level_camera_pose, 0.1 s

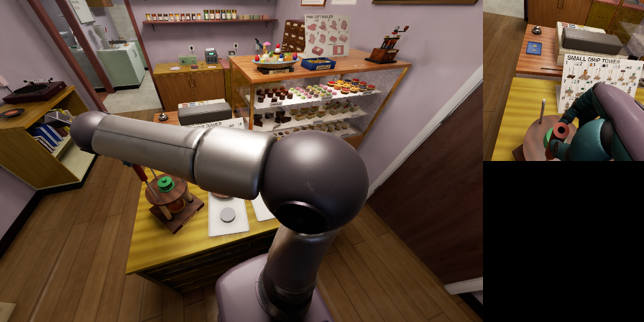R -339 349 364, -40 91 4, 9 0 100, 7, tips 15 31 124, 16 62 125, 6 45 63, -10 43 56, -22 42 51. Base. Camera 774, 0 70 72, 100 0 0
R415587341460591504509500600007t500500500i500500500m500500500r500500500l500500500 B500500500

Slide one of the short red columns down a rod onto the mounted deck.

R415590341460591505509499600000t501517495i502484494r499500500
